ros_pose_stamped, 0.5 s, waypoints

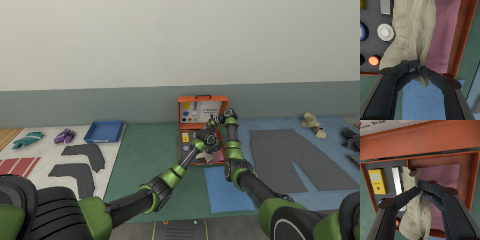R 674 -184 96, 12 19 -97, 10 -98 -18, 0, tips 0 -6 142, 12 5 144, -12 6 144. L 510 -197 97, 12 -4 -99, 8 -100 5, 0, tips 0 7 142, 12 -9 145, -12 -6 144. Base. Camera 114 1 852, 67 3 -75, 4 -100 0
right_pose: {position: {x: 0.6740, y: -0.1842, z: 0.0963}, orientation: {x: -0.993, y: -0.042, z: -0.063, w: 0.093}}
right_gripper: {position: 0.0000}
right_thumb: {thumb_x: 0.0000, thumb_y: -0.0064, thumb_z: 0.1417}
right_index: {index_x: 0.0115, index_y: 0.0048, index_z: 0.1442}
right_middle: {middle_x: -0.0115, middle_y: 0.0055, middle_z: 0.1443}
left_pose: {position: {x: 0.5104, y: -0.1968, z: 0.0971}, orientation: {x: 0.997, y: 0.042, z: 0.061, w: 0.024}}
left_gripper: {position: 0.0000}
left_thumb: {thumb_x: 0.0000, thumb_y: 0.0069, thumb_z: 0.1420}
left_index: {index_x: 0.0115, index_y: -0.0091, index_z: 0.1451}
left_middle: {middle_x: -0.0115, middle_y: -0.0056, middle_z: 0.1438}
base: {forward: 0.0000, left: 0.0000, turn_left: 0.000}

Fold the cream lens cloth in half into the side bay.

right_pose: {position: {x: 0.6774, y: -0.2322, z: 0.0606}, orientation: {x: -0.992, y: -0.042, z: -0.065, w: 0.099}}
right_thumb: {thumb_x: 0.0000, thumb_y: 0.0076, thumb_z: 0.1344}
right_index: {index_x: 0.0115, index_y: -0.0071, index_z: 0.1382}
right_middle: {middle_x: -0.0115, middle_y: -0.0057, middle_z: 0.1391}
left_pose: {position: {x: 0.5133, y: -0.2448, z: 0.0620}, orientation: {x: 0.996, y: 0.044, z: 0.081, w: -0.006}}
left_thumb: {thumb_x: 0.0000, thumb_y: -0.0076, thumb_z: 0.1340}
left_index: {index_x: 0.0115, index_y: 0.0055, index_z: 0.1383}
left_middle: {middle_x: -0.0115, middle_y: 0.0047, middle_z: 0.1394}
